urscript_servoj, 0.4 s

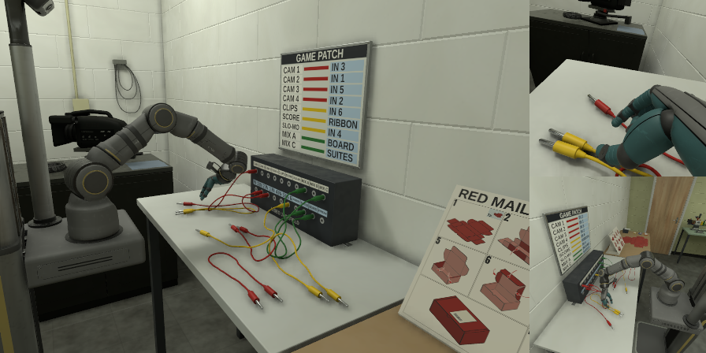R joints -12 47 -10 81 55 81 -82, 452 176 63, -56 15 -81, 27 96 0, 17, tips 13 19 104, 13 60 106, 6 36 62. Torso joints 534. Base. Camera -21 -1065 459, 50 83 -24, 86 -51 1
servoj([-0.2118, 0.8179, -0.1796, 1.4144, 0.9525, 1.4087, -1.4270])
rq_move(202)
set_thumb([0.013, 0.019, 0.104])
set_index([0.013, 0.060, 0.106])
set_middle([0.006, 0.036, 0.062])
set_torso([0.534])
set_base([0.000, 0.000, 0.0000])

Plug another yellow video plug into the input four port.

servoj([-0.2082, 0.8293, -0.1736, 1.4189, 0.9596, 1.4100, -1.4247])
rq_move(201)
set_middle([0.006, 0.036, 0.061])
set_base([0.000, 0.000, 0.0002])
